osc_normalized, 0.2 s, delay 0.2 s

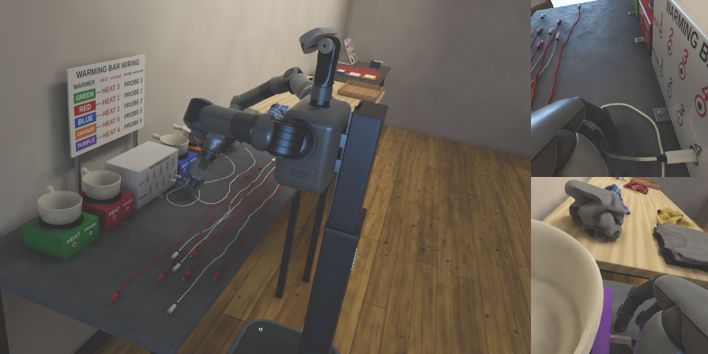R 564 -610 29, 35 -6 -93, -33 -94 -6, 4, tips 11 32 106, 25 60 109, 6 45 63, -14 43 57. L 512 -45 33, 43 -12 -89, 27 -93 25, 8, tips 17 -29 107, 25 -64 109, 6 -44 75, -13 -40 67. Base. Camera -205 1378 827, 25 -88 -41, -94 -33 13

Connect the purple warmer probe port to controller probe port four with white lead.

[-0.072, 0.006, -0.002, 0.003, -0.031, 0.000, 0.94, 0.011, 0.003, 0.006, 0.000, 0.000, 0.000, 0.000, -0.005, 0.015, 0.000, -0.002, 0.015, 0.000, 0.000, 0.000, 0.000, 0.000, 0.000, 0.83, 0.000, 0.000, 0.000, 0.000, 0.000, 0.000, 0.000, 0.000, 0.000, 0.000, 0.000, 0.000, 0.000, 0.000, 0.000]
